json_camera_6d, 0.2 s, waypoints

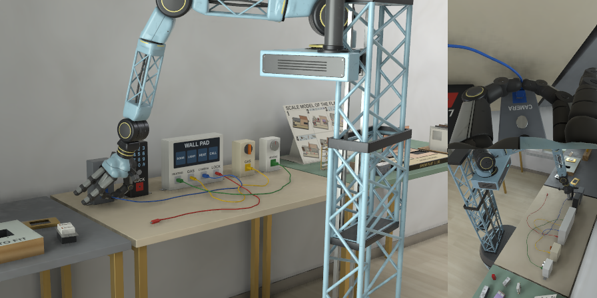R -407 173 2206, -35 86 36, -72 0 -70, 0, tips 0 -14 159, 30 121 161, 0 8 162, -30 120 161. Base. Camera 638, 1 -98 -20
{"arm": {"position": [-0.407, 0.173, 2.206], "rotation": [0.600, 0.503, -0.622, -0.718, -0.004, -0.696], "gripper": 0.000, "thumb": [0.000, -0.014, 0.159], "index": [0.030, 0.121, 0.161], "middle": [0.000, 0.008, 0.162], "ring": [-0.030, 0.120, 0.161]}, "base": [0.000, 0.000, 0.000]}

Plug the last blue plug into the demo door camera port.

{"arm": {"position": [-0.411, 0.171, 2.212], "rotation": [0.600, 0.504, -0.622, -0.718, -0.004, -0.696], "gripper": 0.000, "thumb": [0.000, -0.009, 0.155], "index": [0.030, 0.123, 0.159], "middle": [0.000, 0.000, 0.157], "ring": [-0.030, 0.123, 0.158]}, "base": [0.000, 0.000, 0.000]}
